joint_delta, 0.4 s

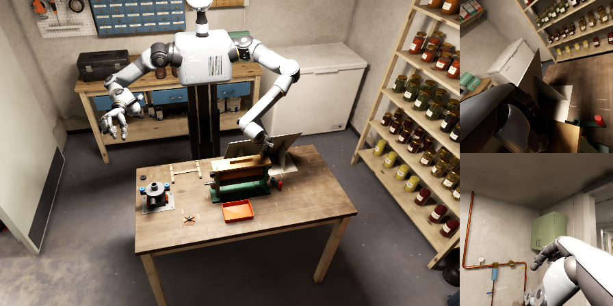R joints -11 60 5 122 -8 -41 104, 593 -420 557, 81 14 -57, 51 -63 59, 19, tips 16 22 123, 26 70 125, 6 44 75, -13 40 67. L joints 72 52 -95 99 93 -97 -162, 474 235 251, -1 0 -100, 73 -68 0, 28, tips 17 -25 123, 26 -71 125, 6 -68 124, -14 -43 56. Torso joints 918. Base. Camera 1579 -203 1288, -73 17 -66, 22 98 1

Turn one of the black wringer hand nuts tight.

R500500499500500499500499t500500500i500500500m500500500r500500499 L489498522467544500557511t500505500i500495500m500493500r500502504 B500500500
